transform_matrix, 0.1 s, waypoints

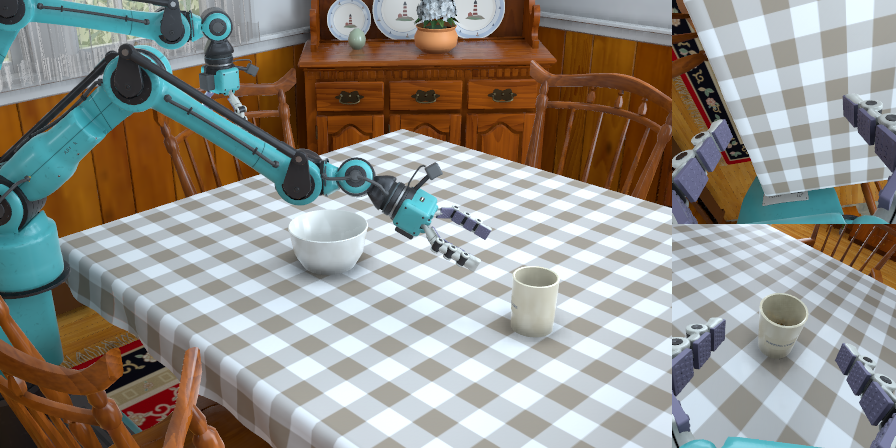R 598 -843 141, 46 -77 -44, -86 -51 0, 116. L 571 -100 187, 0 0 -100, 0 -100 0, 116. Camera -431 -1638 775, 60 69 -41, 75 -66 -3
right matrix: 0.223 -0.861 0.456 0.598 -0.383 -0.508 -0.772 -0.843 0.897 -0.002 -0.443 0.141; gripper: 0.116
left matrix: 1.000 0.001 -0.002 0.571 0.001 -1.000 0.003 -0.100 -0.002 -0.003 -1.000 0.187; gripper: 0.116

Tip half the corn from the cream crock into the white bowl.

right matrix: 0.221 -0.866 0.449 0.592 -0.387 -0.501 -0.774 -0.832 0.895 -0.002 -0.445 0.159; gripper: 0.115
left matrix: 1.000 0.001 0.000 0.571 0.001 -1.000 0.001 -0.099 0.000 -0.001 -1.000 0.187
